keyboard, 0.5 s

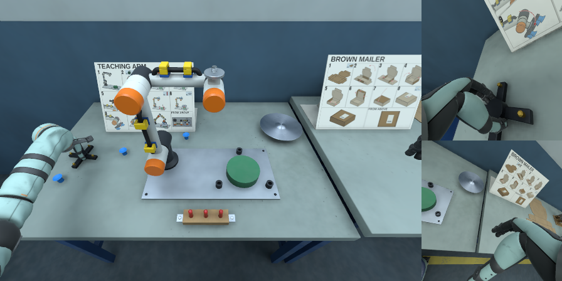R 348 226 165, -19 94 -28, 53 34 77, 81, tips 13 -10 103, 18 89 104, 3 90 105. L -525 546 447, -1 100 -1, 62 0 -79, 37, tips 13 -14 105, 17 -62 105, 4 -65 105. Base. Head 0 36. Camera 553, 0 72 69, 100 0 0

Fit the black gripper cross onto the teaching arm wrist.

L> d16 r55 s8 i3 e6 l3 x17 thumb 1 -10 -3 index 0 8 -2 middle 0 5 -1
